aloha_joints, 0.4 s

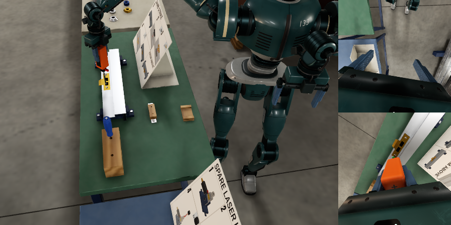R joints 42 129 -84 81 -53 64 65, 76 -719 241, 1 -1 -100, -87 50 -1, 42. L joints 114 11 -91 81 113 -97 72, 442 -9 394, 0 0 -100, 0 100 0, 110. Torso joints 476. Base. Camera 1143 -355 1070, -68 -4 -74, -8 100 2
[1.996, 0.188, -1.590, 1.418, 1.976, -1.692, 1.252, 1.00, 0.727, 2.257, -1.473, 1.415, -0.916, 1.115, 1.127, 0.38, 0.476, 0.000, 0.000, 0.000]

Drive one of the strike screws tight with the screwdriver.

[1.996, 0.189, -1.590, 1.419, 1.976, -1.691, 1.252, 1.00, 0.729, 2.253, -1.487, 1.419, -0.917, 1.099, 1.126, 0.29, 0.476, 0.000, 0.000, 0.000]
